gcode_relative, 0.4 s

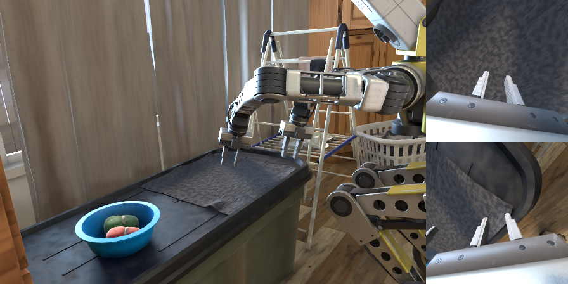R 400 81 500, 21 13 -97, -65 -73 -24, 35. L 544 261 501, 30 4 -95, -69 -68 -24, 35. Camera -188 1173 917, 64 -72 -28, -76 -64 -7

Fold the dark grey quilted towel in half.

T1 G91 G1 X-3.8 Y5.6 Z-3.8 A6.9 B8.4 C-16.2 S34.9
T2 G91 G1 X-61.6 Y76.4 Z-4.3 A8.2 B8.5 C-14.4 S35.3
